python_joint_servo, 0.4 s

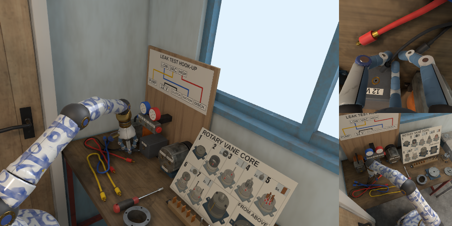R joints -12 53 11 58 -17 64 -30, 678 160 830, 16 -6 -99, 58 81 4, 14, tips 0 -15 146, 13 8 146, -13 7 146. Torso joints 417. Base. Camera -35 -638 1536, 72 56 -41, 65 -75 10
arm.servo_j([-0.202, 0.920, 0.192, 1.006, -0.292, 1.109, -0.520])
arm.gripper.move(0.014)
arm.move_thumb(0.000, -0.015, 0.146)
arm.move_index(0.013, 0.008, 0.146)
arm.move_middle(-0.013, 0.007, 0.146)
torso.move(0.417)
base.move(0.000, 0.000, 0.000)

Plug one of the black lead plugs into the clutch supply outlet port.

arm.servo_j([-0.202, 0.921, 0.191, 1.011, -0.292, 1.104, -0.519])
arm.gripper.move(0.001)
arm.move_thumb(0.000, -0.007, 0.147)
arm.move_index(0.007, 0.004, 0.146)
arm.move_middle(-0.007, 0.004, 0.147)
